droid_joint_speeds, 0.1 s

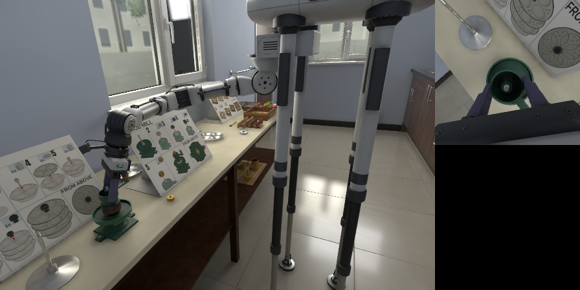R joints -25 82 -88 78 68 -74 -138, 532 613 128, 15 32 -94, 90 -44 0, 57. Torso joints 671. Base. Camera -82 1015 515, 45 -82 -36, -88 -46 -6

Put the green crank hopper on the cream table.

[0.01, 0.26, -0.01, 0.04, 0.25, -0.06, 0.03, 0.57, 0.010, 0.000, 0.000, 0.00]
